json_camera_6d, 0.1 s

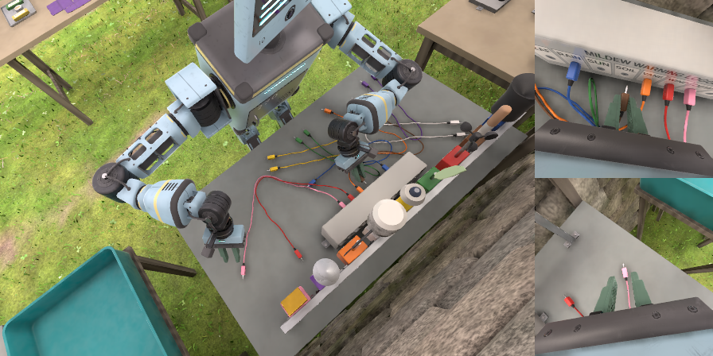R -109 244 834, 13 80 59, -99 5 14, 26. L 327 -6 964, 45 68 58, -77 62 -13, 13. Base. Camera 972, -16 -40 -90
{"right": {"position": [-0.109, 0.244, 0.834], "rotation": [-0.083, 0.602, -0.794, -0.988, 0.054, 0.145], "gripper": 0.026}, "left": {"position": [0.327, -0.006, 0.964], "rotation": [0.451, 0.387, -0.804, -0.771, 0.623, -0.133], "gripper": 0.013}, "base": [0.000, 0.000, 0.000]}

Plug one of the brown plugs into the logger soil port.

{"right": {"position": [-0.109, 0.244, 0.834], "rotation": [-0.083, 0.602, -0.794, -0.988, 0.054, 0.145], "gripper": 0.026}, "left": {"position": [0.342, -0.003, 0.959], "rotation": [0.452, 0.387, -0.804, -0.770, 0.624, -0.132], "gripper": 0.000}, "base": [0.000, 0.000, 0.000]}
